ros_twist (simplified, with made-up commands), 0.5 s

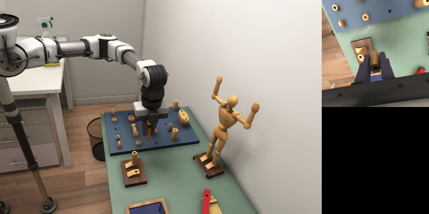R 691 -102 928, 0 0 -100, 99 16 0, 19. Base. Camera 600 -674 1457, 17 80 -58, 99 -13 11

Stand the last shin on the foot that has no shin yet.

twist: {linear: {x: -0.074, y: -0.125, z: -0.120}, angular: {x: 0.00, y: 0.00, z: 0.00}}
gripper: {position: 0.000}
cmd_vel: {linear: {x: 0.000, y: 0.000}, angular: {z: 0.000}}
